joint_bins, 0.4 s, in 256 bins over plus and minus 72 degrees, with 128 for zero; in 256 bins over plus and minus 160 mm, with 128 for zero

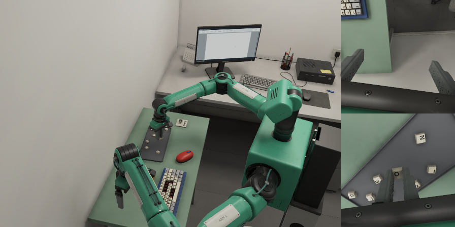R joints 92 28 -102 80 -86 79 -111, 679 -148 70, 0 0 -100, 30 95 0, 15. L joints 110 71 -92 105 101 -104 36, 520 430 273, 0 0 -100, 0 100 0, 110. Torso joints 578. Base. Camera 34 1175 1317, 32 -74 -59, -90 -43 4

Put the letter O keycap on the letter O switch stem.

129 122 128 138 127 128 203 0 128 128 128 128 128 128 128 255 128 128 128 128
